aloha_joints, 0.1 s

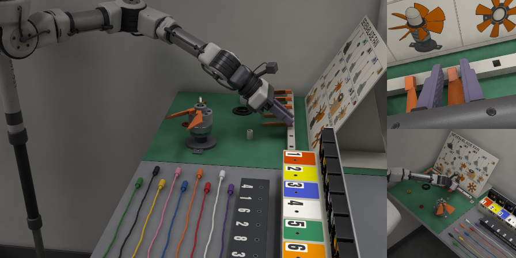R joints -54 91 104 91 -46 -40 118, 951 94 875, 77 0 -64, 0 -100 0, 23. Torso joints 627. Base. Camera 909 -1207 1437, -15 90 -42, 99 16 -1
[-0.951, 1.590, 1.820, 1.590, -0.808, -0.705, 2.064, 0.21, 0.627, 0.000, 0.000, 0.000]

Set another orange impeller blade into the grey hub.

[-0.951, 1.589, 1.820, 1.589, -0.808, -0.705, 2.064, 0.00, 0.627, 0.000, 0.000, 0.000]
